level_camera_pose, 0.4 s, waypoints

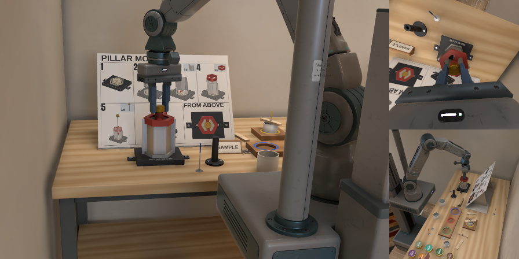R -86 271 1132, 0 100 -1, -84 0 -55, 27. Base. Camera 1239, 1 28 96, 100 -4 0
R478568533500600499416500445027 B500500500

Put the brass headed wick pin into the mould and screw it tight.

R479568533501600499400501492019
